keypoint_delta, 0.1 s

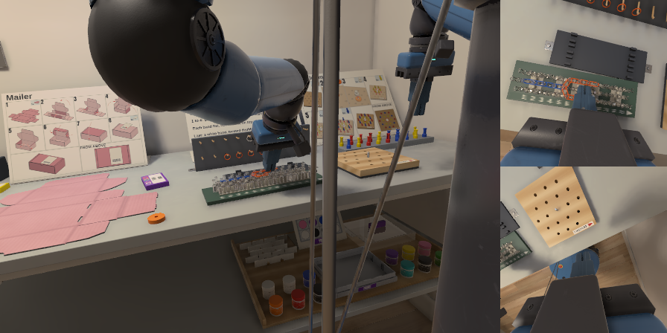R 374 87 649, 1 99 14, 100 0 -2, 2. L 30 188 640, -16 84 52, 96 0 29, 1. Base. Camera 250, -2 28 96, 100 8 0

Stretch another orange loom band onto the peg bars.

R500500501496501499505501499 L500495510508510487499510485 B500500500
